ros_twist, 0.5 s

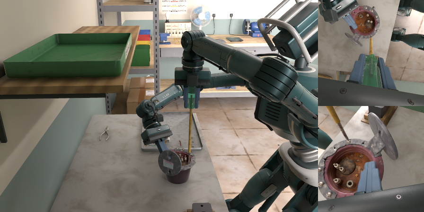R 495 39 100, -36 62 -69, 80 59 10, 0. L 418 79 332, 0 -1 -100, -99 12 0, 23. Base. Camera 568 956 703, -5 -92 -39, -100 5 -1

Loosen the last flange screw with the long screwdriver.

right_twist: {linear: {x: 0.000, y: 0.000, z: 0.000}, angular: {x: 0.00, y: 0.00, z: 0.00}}
right_gripper: {position: 0.000}
left_twist: {linear: {x: -0.002, y: -0.002, z: 0.000}, angular: {x: 0.02, y: 0.02, z: 2.09}}
left_gripper: {position: 0.000}
cmd_vel: {linear: {x: 0.000, y: 0.000}, angular: {z: 0.000}}
